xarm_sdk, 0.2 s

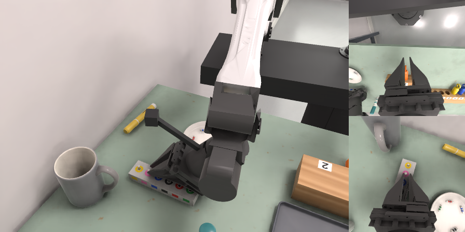R 546 -422 34, 5 -63 -78, -100 -9 1, 14. L 272 -19 110, 0 -1 -100, -1 100 -1, 14. Camera 862 -247 489, -70 -28 -66, -35 94 -3
right.set_servo_cartesian([546.3, -422.2, 33.8, 179.6, -39.0, -84.6])
right.set_gripper_position(162)
left.set_servo_cartesian([272.2, -19.0, 110.3, -179.3, 0.3, -179.3])
left.set_gripper_position(155)

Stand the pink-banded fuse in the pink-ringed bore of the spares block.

right.set_servo_cartesian([539.7, -418.5, 40.2, 179.1, -34.2, -86.7])
left.set_servo_cartesian([272.1, -19.1, 110.4, -179.3, 0.3, -179.3])
